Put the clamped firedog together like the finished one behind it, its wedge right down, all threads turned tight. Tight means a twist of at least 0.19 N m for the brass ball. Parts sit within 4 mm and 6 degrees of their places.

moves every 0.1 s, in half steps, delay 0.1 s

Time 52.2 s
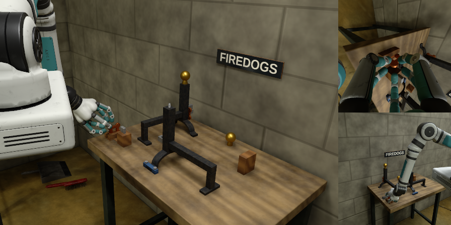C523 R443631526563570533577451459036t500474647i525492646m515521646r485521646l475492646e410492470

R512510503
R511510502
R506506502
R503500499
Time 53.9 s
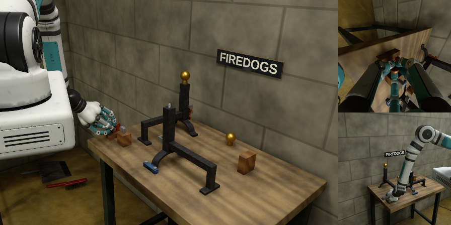C523 R445633528563570534577451459013t500488648i514495647m511515647r492511647l482494647e411494471

Ri494502499r501499499
Rt500506497i492502495m495494497r505493495l508503496
Rt500516491i479507485m487483488r514482485l521507487
Rt500524483i469510473m481474477r520473473l532511476
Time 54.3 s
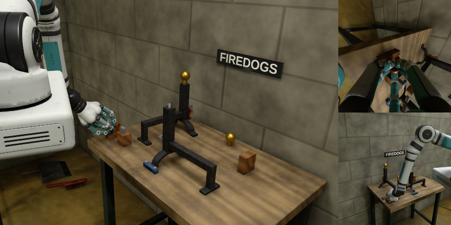C523 R445633528563570534577451459010t500489646i510497647m510514646r493508647l483494647e411494471

Rt500525481i467511470m479472473r522471469l534512472
Rt500524482i468511471
Ri469511472
Rt500521485i471510475m481475477r520473473l530511477
Rt500516489i477508482m484481484r516478480l524509483
R501496498
R501476498
R501452498t500518488i476509481m483479482r517477478l526510482
R501438496501500498500t500520486i473510477m481477479r519474474l529511478
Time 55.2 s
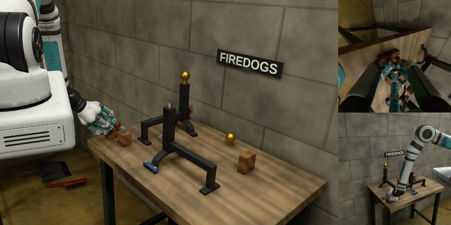C523 R445632528563570533577451459008t500490646i509497646m510513646r494508647l484495646e411492471

R503438488t500521485i472510476m480476477r520473472l530511477
R510434471499500497500t500523483i469511472m479473474r522471469l533512473
R522432452498498496500
R537436433493496493500l532513474
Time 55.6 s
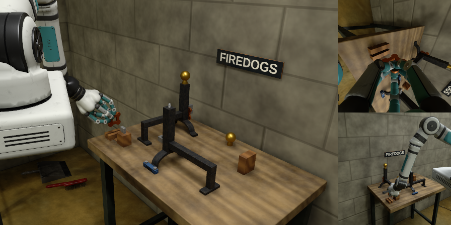C523 R446619525563570534576450459008t500490645i509497646m510513646r494508647l485494646e413481465

R550444425488496492500m479474474
R569464428488496492500
R585488436491498492500
R595512447
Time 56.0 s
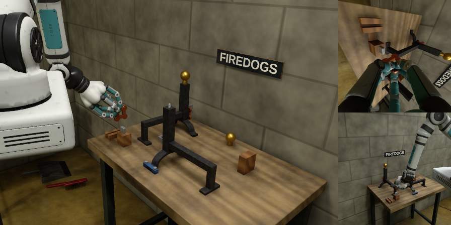C523 R457607510566569531575444466008t500490645i509497646m510513646r494508647l485494646e419468456

R595526457501502498500
R590540461504504501500
R582546463508504503500
R563542467508504506500
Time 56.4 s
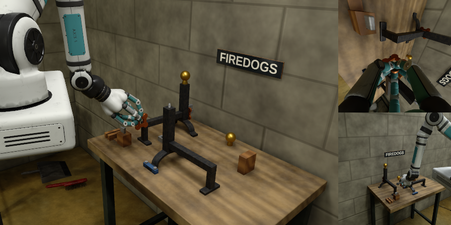C523 R477613501567568530574442465008t500490645i509497646m510513646r494508647l485494646e432471458

R546532470507502504500
R530522472
R522514474
R511506483i470511473r522471468l532514474
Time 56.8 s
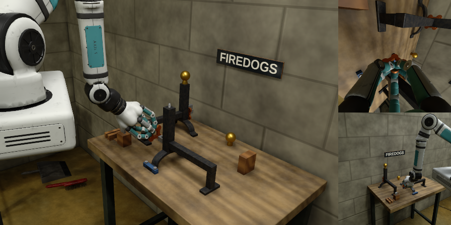C523 R489621495565568532575446462008t500490645i509497646m510513646r494508647l485494646e444477461

hold
hold
R498496499
hold
hold
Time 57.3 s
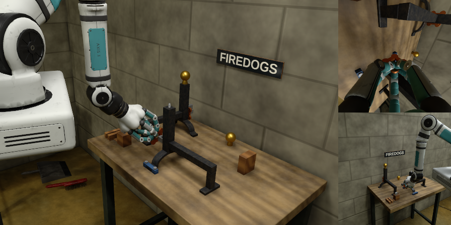C523 R490622493566568532575446462008t500491645i509497646m510513646r494508647l484495646e446478461

R503496492497502501500
R507496486
R510496485
R510498485m478474474r523470467l532515474
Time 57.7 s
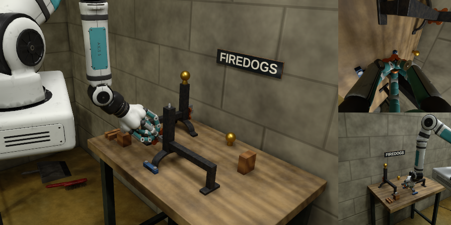C523 R491622491566569531575446462008t500491645i509497646m510513646r494508647l484495646e446477460

R507498486498500499500
R508498484
R509496487500500500500
R508496488
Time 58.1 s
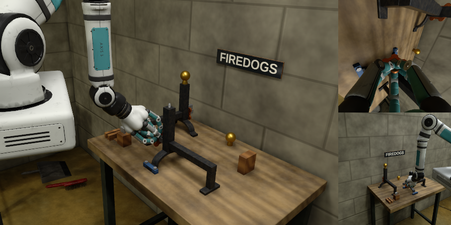C523 R493622488566569530575445462008t500491645i509497646m510513646r494508647l484495646e448477459

R504498491
hold
hold
Rt499522484i471511474r523470466l531515474
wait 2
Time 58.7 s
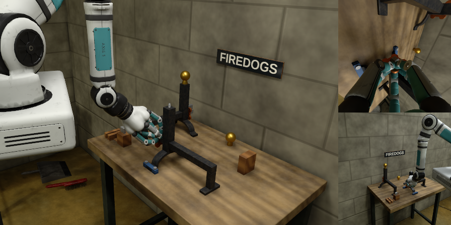C523 R494622487566569530575445462008t500491645i509497646m510513646r494508647l484495646e450477459

Rt500512493i484506489m487486489r513483486l517509489
Rt500500499i499500500m500499500r500499500l501500500
Rt500499500i501500500m500501500r500501500l499500500
Rm501501500
Rt500500499i500500499r500500499l500500499
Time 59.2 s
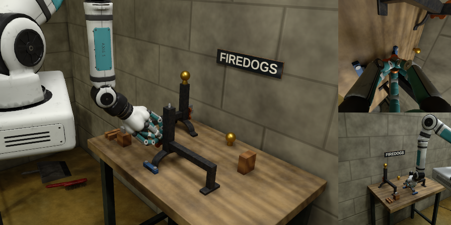C523 R494622487566569530575445462012t500488646i511497647m511514647r492510648l483494647e450477459

Rt500499499i500500499m500501499r500500499l499500499
Rt500496500i504498500m503504500r497503499l496498500
Rt500493501i508497500m504506500r494508499l493497500
Rt500493501r495507499l494498500
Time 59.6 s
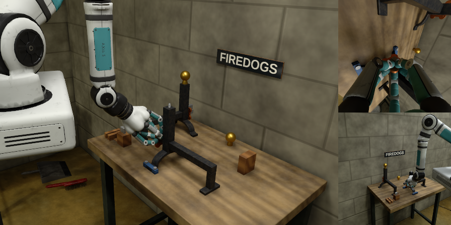C523 R494621487566569530575445462017t500486646i513496646m512517646r491512647l480493646e450477459

Rm501502500r497505500l497500500
Rm500500501l501501500
R501498498t500499500m499498500r499504501
R496494495i501500500m498498500r499504502l503501500
R488484492m498498500l503501500
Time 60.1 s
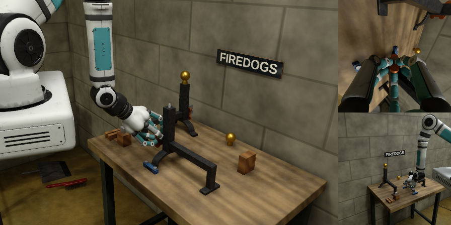C523 R494621487566569530575445462026t500480646i519494646m514519647r488515645l477493646e450477459

R482478491r499504502
R479478488r499502501
R482484491m500499500r500499500
R492490494
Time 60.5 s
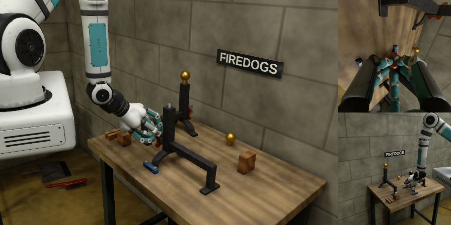C523 R491618486566569530575445462028t500479646i520494646m512518647r487519647l480494646e447473457

hold
hold
R492494497499492512500t500498500i502499500m501502500r499501499l498499500
R483490496497484522500t500494500i505498500m503504500r497504499l495498500
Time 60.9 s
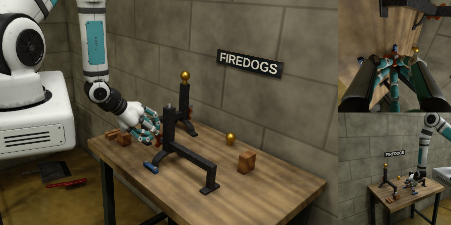C523 R490617486566569530575445462026t500479646i520494646m513517647r487518647l480494646e446472457

R472484491496476531500t500491500i508497500m505507500r495507500l492497500
R463482487493470536500t500490500i510497500m506509500r494508500l490497500
R459482482487470537500t500492500i509497500m505507500r495507500l492497500
R461484479482470538500r497504500
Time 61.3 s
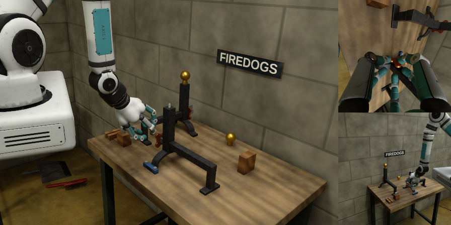C523 R484615485544582537590462478042t500470646i527491646m517523646r483523646l473491646e449463446

R473488480472472535500
R488490485462476528500
R496496509460480524500
R500502533458482520500
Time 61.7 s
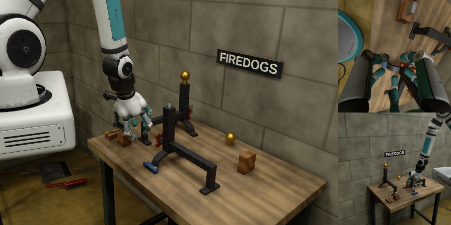C523 R477613481516595525599483502052t500466646i533489646m520527646r480527646l468489646e451457437

R507512548455484511500
R517522554452486500500
R525528553450488489500
R530530546451486480500
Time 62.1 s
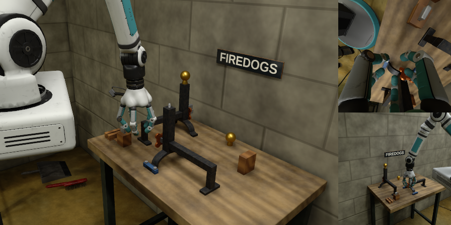C523 R479616489506600494598495517052t500466646i533489646m520527646r480527646l468489646e452465447

R531528537456484473500
R531526530459484471500
R526522522463484473500
R523518513468484476500
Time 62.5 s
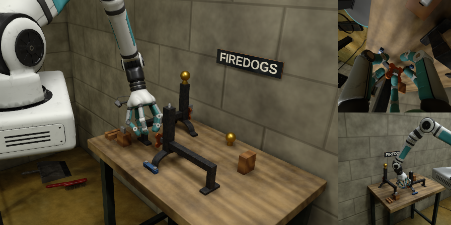C523 R486622498526589462594486531052t500466646i533489646m520527646r480527646l468489646e450484463

R519518503479488481500
R514524493489494491500
R509522489
R506512492
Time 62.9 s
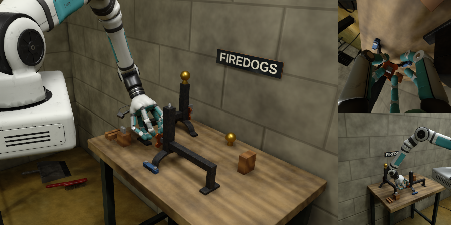C523 R491626499540577450589481541052t500466646i533489646m520527646r480527646l468489646e448497470

R499502497501500498500
hold
hold
hold
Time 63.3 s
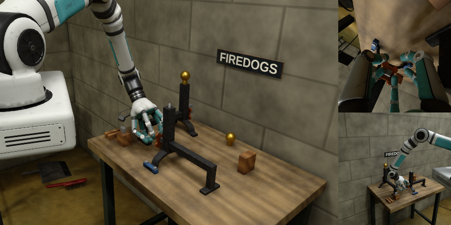C523 R492628498541577450589480542052t500466646i533489646m520527646r480527646l468489646e448499471

R504504491
R510508485500498500500
R511506483
R508502484
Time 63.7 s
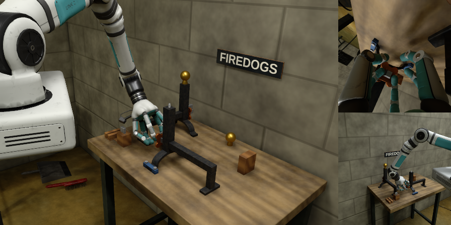C523 R493630497541577450588480542052t500466646i533489646m520527646r480527646l468489646e449499470

R508498484
R510498485
R509498487
R508498488
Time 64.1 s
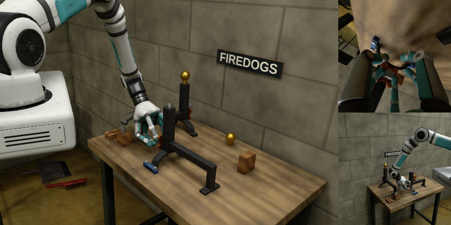C523 R495630494541577450588480542052t500466646i533489646m520527646r480527646l468489646e451498470

R504498491
Rr499501501l499501501
Rl498502501
Rr498501501l497502501
Rr497502501
Rl496502501
Rr496502501
hold
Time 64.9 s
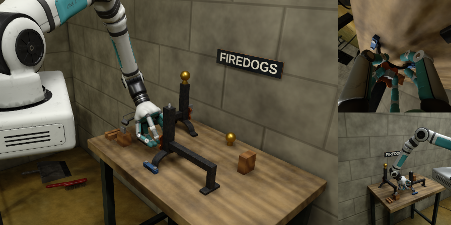C523 R496630493541577451588480542051t500466646i533489646m520527646r482527646l470489646e451498469

Rl495502501
R498496496t500501500i499500500m499499500r498500501l498502501
R486486510t500505500i496501500m497496500r501497501l503502501
R471472529503498502500
R455460542509494508500t500505500i496502500m498496500r503496500l504501500
R443452546513490513500t500501500i499500500m499499500r501498499
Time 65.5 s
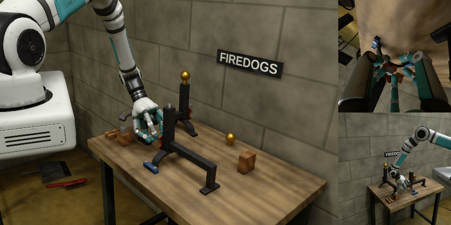C523 R492626498541578452588481543044t500470646i530490646m517524647r482525647l471491647e449496469

R430444547517488514500t500506498i492503497m495493497r506492496l509503496
R419444550518488509500t500501500i499500500m499499500r501499500l501500500
R409462550510496499500t500501499i498501499m499498499r501498499l502501499
R408486549500506493500t500498501i502500501m502503501r498503501l497499501
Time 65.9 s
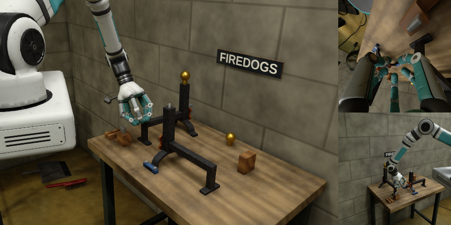C523 R476615509538586465586482548035t500474646i526492645m515520646r485520645l476492646e441484466

R416510548491514492500i501500501r499502501l498499501
R432524541486516496500m501502501r499502501
R457532525490510501500
R480530508496504502500
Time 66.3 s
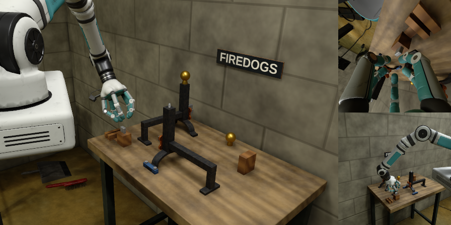C523 R459618519538581456589481542040t500472646i527491646m516523646r484522646l474492646e431494472

R496516499499502502500
R499504497
hold
hold
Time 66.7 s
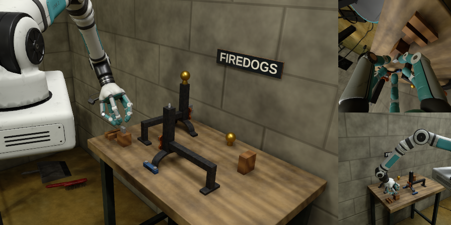C523 R458622519537581454590482541040t500472646i527491646m516523647r484523646l474491647e430500474

hold
R502510497
R503524495
R504526493
R504520493
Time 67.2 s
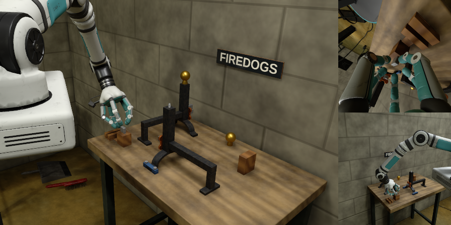C523 R459625519537581454590482541040t500472646i527491646m516523647r484523646l474491647e430502475

R504516493
R502514494
R501506496
hold
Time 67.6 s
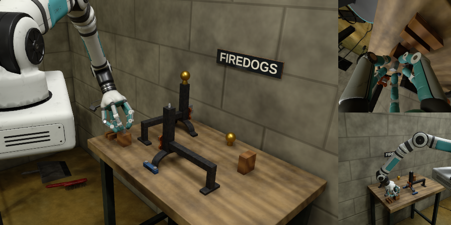C523 R459629518537581454590482541040t500472646i527491646m516523647r484523646l474491647e431504476

R499498497t500501500i499500500m499499500r500499500l502501500
Rt500505500i496501500m497496500r502496500l505502500
hold
Rt500505500i496501500m497496500r503497500l505501500
Rt500505500i501500500m497496500r503497500l505502500
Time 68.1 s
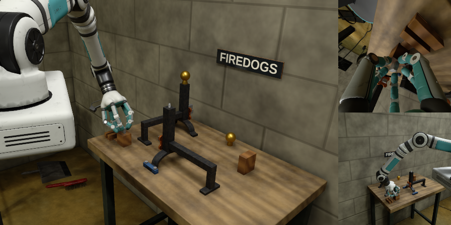C523 R459629518537581454590482541033t500476646i525492647m514520647r485520646l477493647e431505476

Rt500505500m497496500r503497500l505502500
Rt500505500m497496500r503496500l501500500
Rt500505500m497495500r499500500l500500499
Rt500505500m497495500
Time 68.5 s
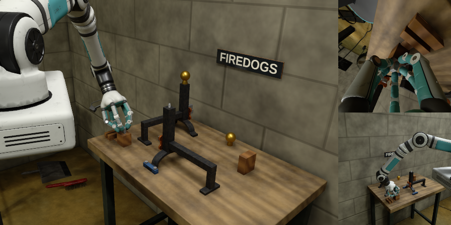C523 R459629518537581454590482541023t500482647i526492647m511516647r488518647l481493648e431504476

Rt500505500m497495500
Rt500505500m496495500
Rt500501500m496495500
Rt500505497i492502497m495493495r505493497l507503497
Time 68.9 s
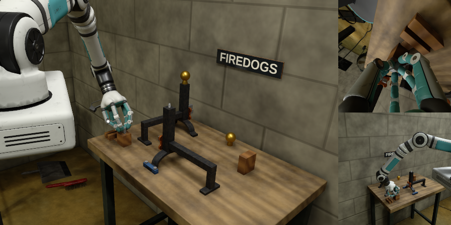C523 R459629518537581454590482541017t500487647i526492647m508511648r487519647l480493647e431505476

Rt500515490i479507489m488482484r513482488l521507488
Rt500524483i469510480m481473472r519474478l531511477
Rt500525481i469510478m480471470r516474478l528513477
Ri472509481r510477483l522514482
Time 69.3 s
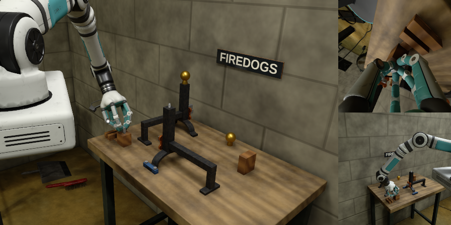C523 R459629519537581455590482541009t500489646i520494644m506510646r495514643l489492643e431504476

Rt500523483m482471471r508476483l520515483
Ri473508482
hold
hold
R503474495m483470471r507476484l519516484
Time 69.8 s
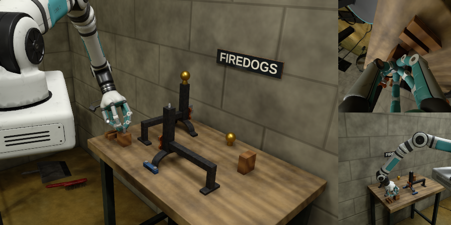C523 R459629519536582455590482541009t500489645i520494644m506510646r495514643l489492643e431504476

R503452495
R501440496t501524482i479507486m483469470r506475483l519517483
R504444493
R520450487500502500500t501524482i480506487r505474483l519518483
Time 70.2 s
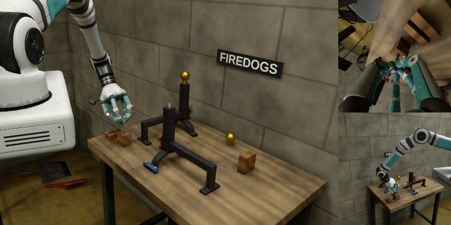C523 R459620518536582455590482541009t500489645i516495642m506510646r495514643l489492643e431498474

R542458480502502501500
R563462470503500502500t501522484i485505491m486470472r502476486l516518486
R577464460502498504500t501519487i490503495m489473477r498479490l511517490
R582464451504498505500t501521485i487504493m486470473r500476487l514519487
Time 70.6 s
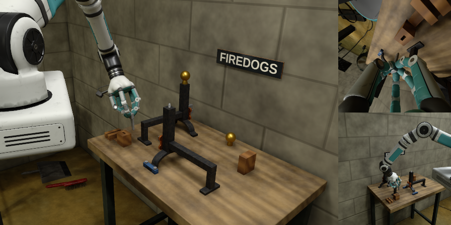C523 R470612513535583457590483540009t500489645i515495642m506510646r495514643l489492643e435489469

R580466447507500504500t501524482i484505491m484468469r502474485l516520485
R576466443507500504500t501526480i483506489m484467467r502472483l518521483
R567470441505498503500t501525482l517522483
R554478447503498502500t501525482i483506490
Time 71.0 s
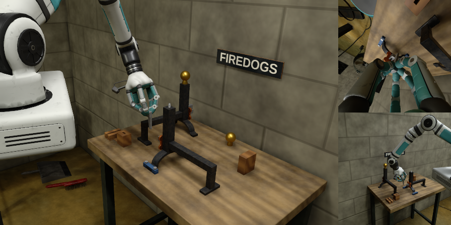C523 R487605502532586461591485540009t500489645i515495642m506510646r495514643l489492643e445478461

R539486456502500501500t501525481r501471483l517523483
R528498465t501525481m485466467
R519506474t501525481r500471483l517524483
R510504485t501525480i484505490
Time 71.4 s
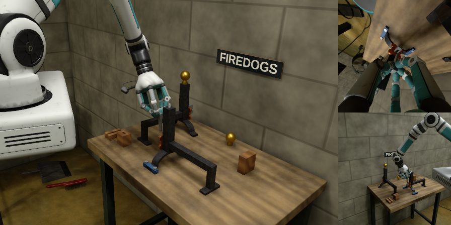C523 R495604494531587462591485540009t500489646i515495642m506510646r495514643l488493643e450473455

Rt502525480m485466466r499470482l516525482
Rt502525480i484505491
R498498496t502525480i485505491m485465466l516526482
Rt502525480r498469482
R499498497502500501500t502526480m485465465l515527482
